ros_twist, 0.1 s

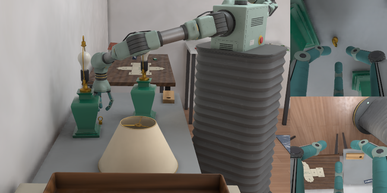R 291 -428 1172, 0 0 -100, -9 100 0, 56, tips 0 -36 146, 31 18 146, -31 18 146. L 511 483 807, -1 0 -100, 85 -52 -1, 36, tips 0 26 146, 22 -13 146, -22 -13 146. Base. Camera -739 1732 1421, 59 -75 -30, -79 -62 1

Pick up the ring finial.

right_twist: {linear: {x: 0.000, y: 0.000, z: 0.000}, angular: {x: 0.00, y: 0.00, z: 0.00}}
right_gripper: {position: 0.056}
right_thumb: {thumb_x: 0.000, thumb_y: 0.000, thumb_z: 0.000}
right_index: {index_x: 0.000, index_y: 0.000, index_z: 0.000}
right_middle: {middle_x: 0.000, middle_y: 0.000, middle_z: 0.000}
left_twist: {linear: {x: 0.003, y: 0.000, z: -0.003}, angular: {x: 0.00, y: 0.00, z: 0.00}}
left_gripper: {position: 0.035}
left_thumb: {thumb_x: 0.000, thumb_y: 0.000, thumb_z: 0.000}
left_index: {index_x: 0.000, index_y: 0.000, index_z: 0.000}
left_middle: {middle_x: 0.000, middle_y: 0.000, middle_z: 0.000}
cmd_vel: {linear: {x: 0.000, y: 0.000}, angular: {z: 0.00}}
